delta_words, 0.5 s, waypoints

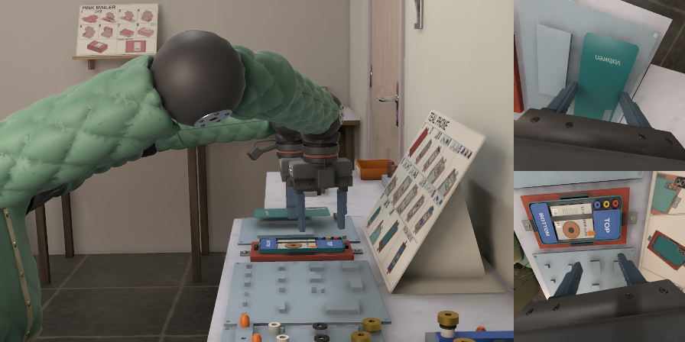R 113 370 1391, 1 100 0, 99 -1 14, 65. L 69 407 1668, 0 100 0, -1 0 100, 77. Camera 1269, 0 19 98, 100 3 0

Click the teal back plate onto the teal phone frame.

R left 37 up 9 near 108 ccw 19 open 45 L right 6 up 6 near 124 cw 1 close 2
